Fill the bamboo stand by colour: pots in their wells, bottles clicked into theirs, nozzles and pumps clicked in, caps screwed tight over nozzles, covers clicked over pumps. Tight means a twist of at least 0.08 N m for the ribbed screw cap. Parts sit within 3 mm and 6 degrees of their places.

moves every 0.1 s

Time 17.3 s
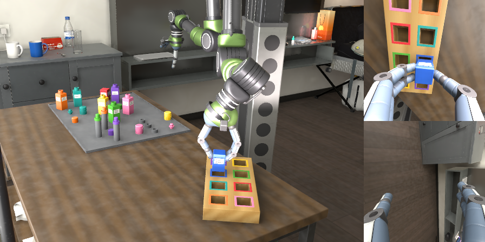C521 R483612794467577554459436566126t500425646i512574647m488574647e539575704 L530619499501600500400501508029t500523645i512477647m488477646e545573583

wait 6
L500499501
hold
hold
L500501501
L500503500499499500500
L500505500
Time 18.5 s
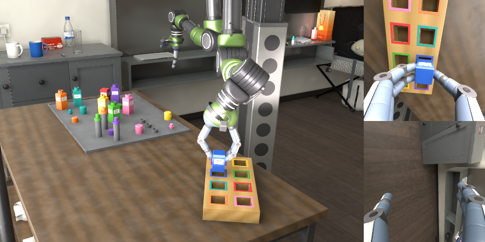C521 R483612794467577554459436566126t500425646i512574647m488574647e539575704 L529619499501600500400501508029t500523645i512477647m488477646e544573583

L500506500
L500506501500500500500
L501507501
L501510501
L501514501
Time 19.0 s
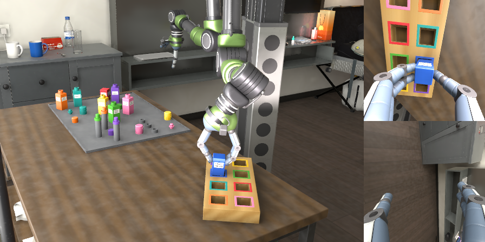C521 R483612794467577554459436566126t500425646i512574647m488574647e539575704 L530622499501600499400501507029t500523644i512477647m488477646e544573584

L500518501t500492498i500510497
L499518501
L499513501
hold
hold
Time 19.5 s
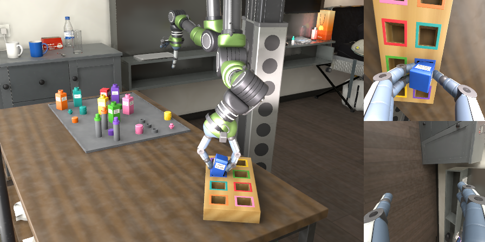C521 R483612794466577554459437566126t500425646i512574647m488574647e539575704 L530627499501600499400501507030t500523644i512476647m488476647e544573584

hold
L500495501
L500486501
L500479501
L500476501
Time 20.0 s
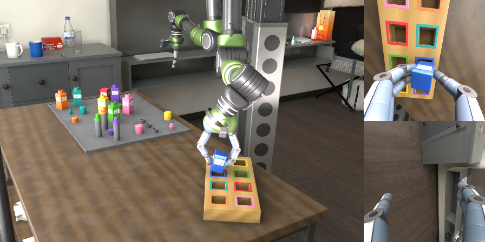C521 R483612794467577554459436566126t500425646i512574647m488574647e539575704 L529622499501600499400501507030t500524645i512477646m488477647e544573584

L500482501
L500489501
hold
L501498500
hold
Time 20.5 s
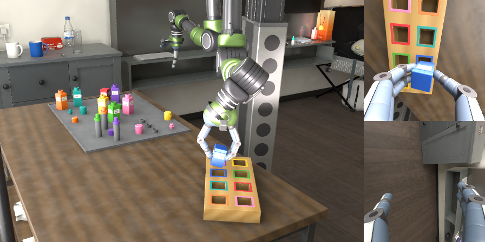C521 R483612794467577554459436566126t500425646i512574647m488574647e539575704 L529619499501600499400501507030t500524645i512477646m488477647e544573584

hold
hold
L499501492499500494500
L498505484498499488500
L497510477498499484500
L498513477498499484500
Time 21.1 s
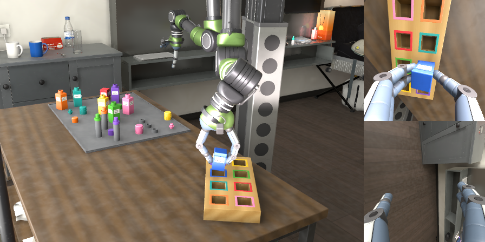C521 R483612794467577554459436566126t500425646i512574647m488574647e539575704 L529620494513599498401513506030t500524645i512477646m488477647e543571580

L498513484
L499510492499500495500
L501506499
L501504501
L501501501499500500500
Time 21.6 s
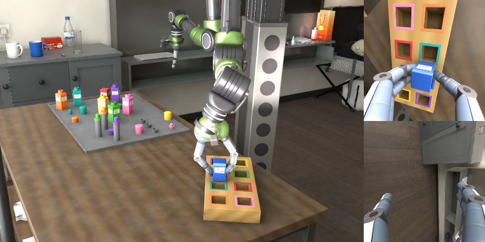C521 R483612794467577554459436566126t500425646i512574647m488574647e539575704 L529625490522598497403522506030t500524645i512477646m488477647e541570576

hold
L500499501
hold
hold
Lt500495499i500505499m500505499
Lt500501500i500501500m500501500
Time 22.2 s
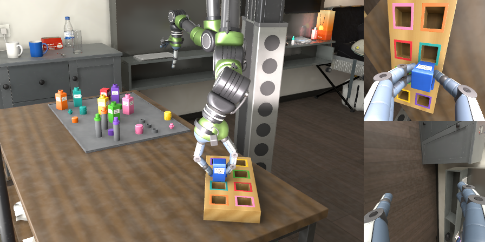C521 R483612794467577554459436566126t500425646i512574647m488574647e539575704 L529625490522597497403522506031t500525645i512477646m488477647e541570577

Lt500501500i500498500m500498500
Lt500502500i500497500m500497500
Lt500503500i500496500m500496500
Lt500506500i500494500m500493500
hold
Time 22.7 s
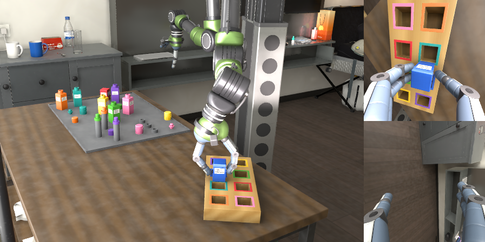C521 R483612794467577554459436566126t500425646i512574647m488574647e539575704 L529625490522597497403522506042t500530646i512471647m488471647e541570577

Li500496500
hold
Lt500501500
L501497501500500503500
L502493500501500509500
L503489500502500514500
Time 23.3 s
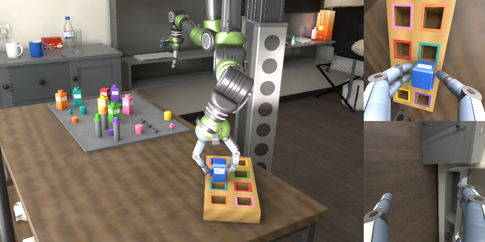C521 R483612794467577554459436566126t500425646i512574647m488574647e539575704 L529624490516599497402516506047t500533645i512468647m488468647e542570577

L504487500503501517500
L503490501502501514500
L502494501
L501498501501500504500
hold
